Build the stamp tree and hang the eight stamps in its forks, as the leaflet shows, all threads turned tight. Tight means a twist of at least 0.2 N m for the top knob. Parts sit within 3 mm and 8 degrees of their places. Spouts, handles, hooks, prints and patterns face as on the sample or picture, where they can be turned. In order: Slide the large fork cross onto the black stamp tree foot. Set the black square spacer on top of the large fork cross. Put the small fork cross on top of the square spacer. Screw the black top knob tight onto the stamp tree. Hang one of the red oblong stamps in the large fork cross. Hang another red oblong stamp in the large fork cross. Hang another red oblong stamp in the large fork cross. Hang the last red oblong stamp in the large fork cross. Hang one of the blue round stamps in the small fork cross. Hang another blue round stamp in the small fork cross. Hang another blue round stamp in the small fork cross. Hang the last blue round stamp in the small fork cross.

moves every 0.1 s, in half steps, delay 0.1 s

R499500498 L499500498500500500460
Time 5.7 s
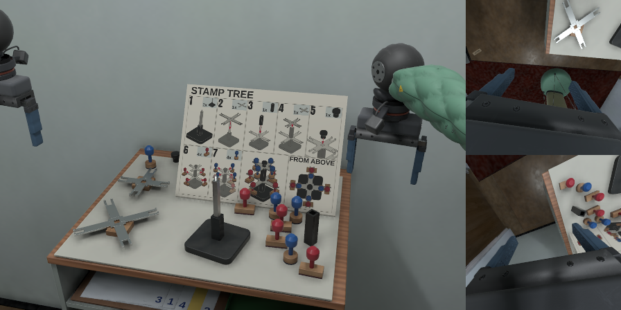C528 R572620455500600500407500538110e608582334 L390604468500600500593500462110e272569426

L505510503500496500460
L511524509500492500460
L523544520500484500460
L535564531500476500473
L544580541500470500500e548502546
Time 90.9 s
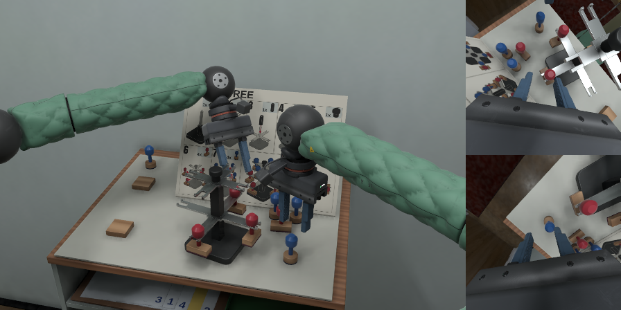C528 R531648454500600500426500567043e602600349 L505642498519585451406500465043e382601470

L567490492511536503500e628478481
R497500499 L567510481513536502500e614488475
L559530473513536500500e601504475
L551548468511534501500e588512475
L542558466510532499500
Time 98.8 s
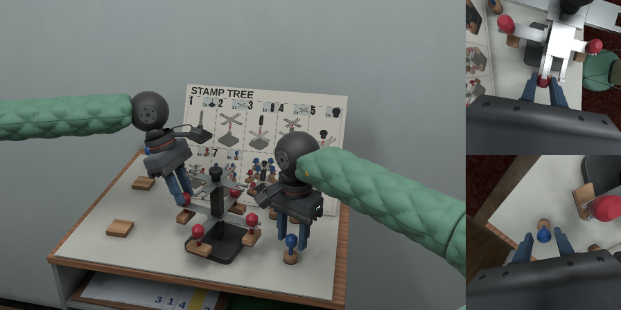C528 R530664458500600500426500567043e600606353 L472652483533593483454500411025e330600465

hold
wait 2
R499500498500500500460 L499500498500500500518
R499500498500500500460
R499500498500500500460
R499500498500500500463
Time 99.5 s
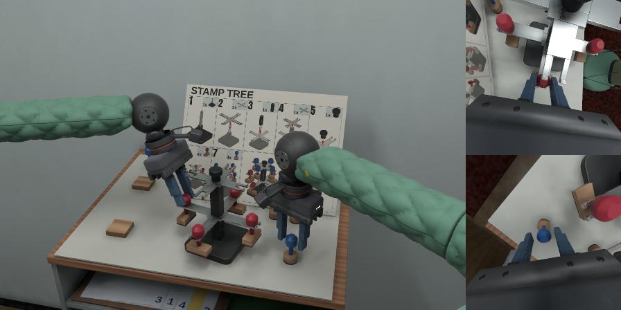C528 R530664458500600500426500567025e600606352 L472652483533593482454500411043e330600465

hold
hold
R497492497 L494492500e507494502
R492476494 L487478504503500501500e503482501
R481456485 L475468520504500507500
R462442472 L462476545509500516500
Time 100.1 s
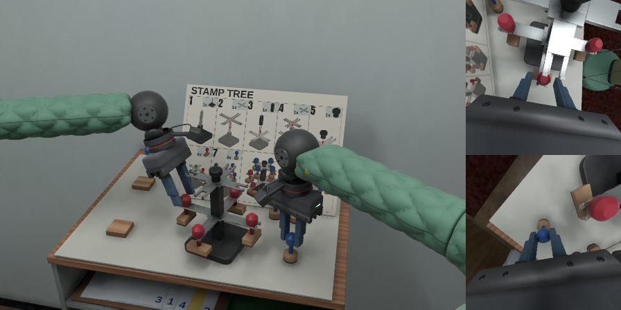C528 R529660458500600500426500567025e600604352 L470649484532593483454500411043e329597465

R443432465 L457486572510498518500
R427432460 L456500595507498515500
R419436462 L459506605505500509500e521498506
R416436465 L460510609504500507500e525498507
R414436466 L463508610504500507500
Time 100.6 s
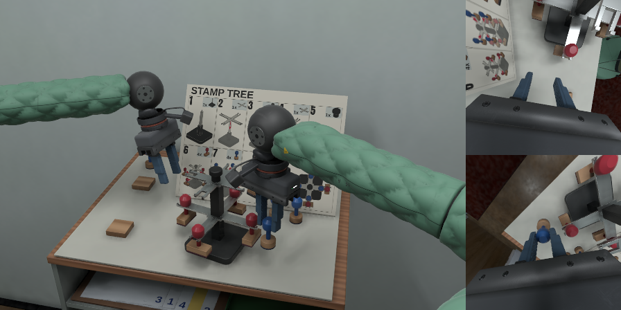C528 R513643449500600500426500567025e598596357 L460647506521597489454500411043e331593465

R413440468 L463512610504500507500
R411440475 L465508609506500506500e545500511
R405446485 L462510608506500506500e550500514
R413466508 L462510606507500508500e556502512
R424492540500500500500e441492575 L460514607507500510500e565502513
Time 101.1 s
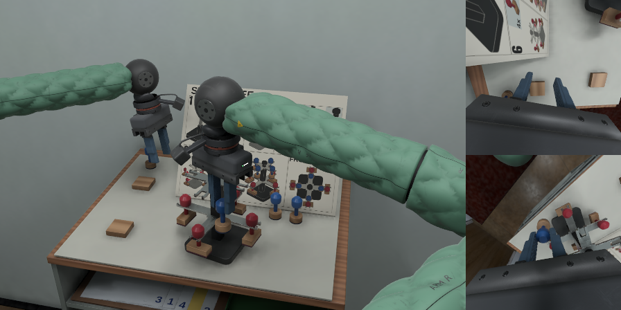C528 R487627444500600500426500567025e588588371 L449650538514599492454500411043e339593467

R450516553 L458518607509500514500e574504515
R478508551 L458512601509500516500e574498510
R497510530 L461514583509500516500
L470512559508498512500
R502496499 L485502534507500508500
